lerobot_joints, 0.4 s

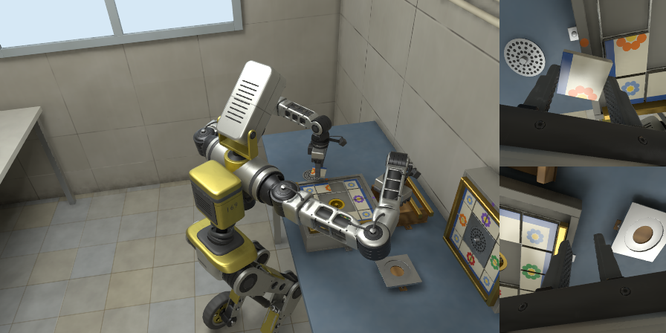R joints 101 84 -86 112 97 -103 32, 353 -397 162, 0 0 -100, -5 -100 0, 28. L joints 100 6 -92 93 100 -89 30, 382 -51 131, -1 1 -100, -83 -56 0, 55. Torso joints 320. Base. Camera -584 -933 1161, 46 65 -61, 78 -62 -8
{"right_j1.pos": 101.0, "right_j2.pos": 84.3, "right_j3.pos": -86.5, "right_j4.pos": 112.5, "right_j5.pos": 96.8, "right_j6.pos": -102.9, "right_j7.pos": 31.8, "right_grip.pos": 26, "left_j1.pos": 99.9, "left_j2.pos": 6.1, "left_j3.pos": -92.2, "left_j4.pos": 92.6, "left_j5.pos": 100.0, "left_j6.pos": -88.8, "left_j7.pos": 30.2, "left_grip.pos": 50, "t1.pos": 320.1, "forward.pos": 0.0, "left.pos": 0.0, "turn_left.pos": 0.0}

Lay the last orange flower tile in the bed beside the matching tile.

{"right_j1.pos": 100.8, "right_j2.pos": 84.3, "right_j3.pos": -86.6, "right_j4.pos": 112.5, "right_j5.pos": 96.8, "right_j6.pos": -102.7, "right_j7.pos": 31.8, "right_grip.pos": 26, "left_j1.pos": 100.3, "left_j2.pos": -5.0, "left_j3.pos": -93.4, "left_j4.pos": 78.5, "left_j5.pos": 101.0, "left_j6.pos": -87.9, "left_j7.pos": 44.0, "left_grip.pos": 41, "t1.pos": 321.4, "forward.pos": 0.0, "left.pos": 0.0, "turn_left.pos": 0.0}
